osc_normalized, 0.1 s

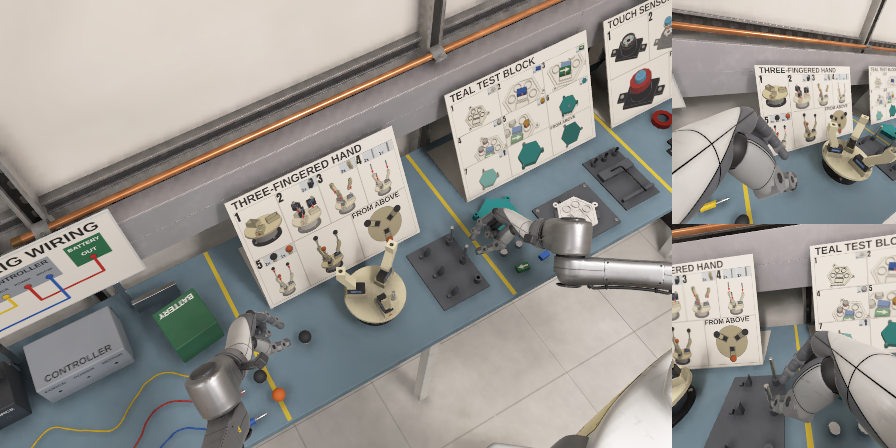R 573 -208 88, 25 60 -76, 92 -39 0, 10, tips 15 32 134, 17 69 135, 7 47 80, -11 44 71. L 622 298 196, -16 -62 -77, -97 25 0, 10, tips 15 -32 134, 16 -70 136, 7 -46 80, -11 -43 71. Camera 131 446 1407, 44 -27 -85, -59 -81 -5

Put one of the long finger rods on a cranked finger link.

[0.012, 0.030, -0.024, 0.000, 0.000, 0.000, 0.81, 0.000, 0.000, 0.000, 0.000, 0.000, 0.000, 0.000, 0.000, 0.000, 0.000, 0.000, 0.000, 0.000, 0.000, 0.000, 0.000, 0.000, 0.000, 0.81, 0.000, 0.000, 0.000, 0.000, 0.000, 0.000, 0.000, 0.000, 0.000, 0.000, 0.000, 0.000]
